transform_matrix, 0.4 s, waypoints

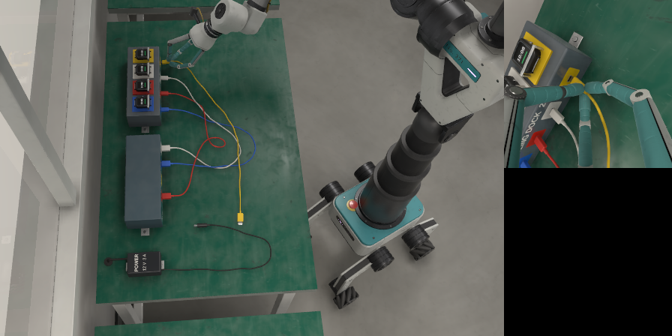R 493 -657 36, 52 -33 -79, -71 35 -61, 4, tips 0 -12 197, 5 -2 201, -7 -1 201. Base. Camera 941 398 1544, -28 -35 -89, -85 52 6
matrix: -0.479 -0.706 0.521 0.493 -0.876 0.353 -0.328 -0.657 0.047 -0.614 -0.788 0.036; gripper: 0.004; thumb: 0.000 -0.012 0.197; index: 0.005 -0.002 0.201; middle: -0.007 -0.001 0.201
base: 0.000 0.000 0.000

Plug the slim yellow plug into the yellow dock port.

matrix: -0.479 -0.705 0.523 0.492 -0.877 0.352 -0.328 -0.656 0.048 -0.615 -0.787 0.038; gripper: 0.017; thumb: 0.000 -0.010 0.196; index: -0.015 -0.009 0.192; middle: 0.014 -0.008 0.193
